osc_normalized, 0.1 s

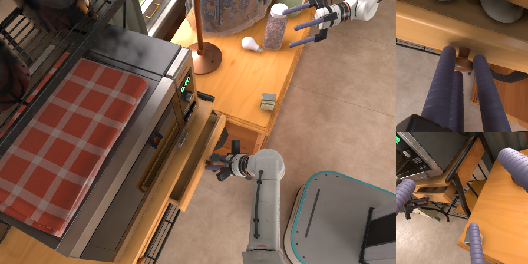R 551 -379 309, 80 59 -14, 60 -76 24, 116. L 639 123 117, 72 0 -69, 35 -87 36, 28. Camera 480 426 1047, 25 -38 -89, -91 -42 -7

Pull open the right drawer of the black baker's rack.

[0.000, 0.000, 0.000, 0.000, 0.000, 0.000, -1.00, -0.137, -0.002, 0.001, 0.000, 0.000, 0.000, 0.73]
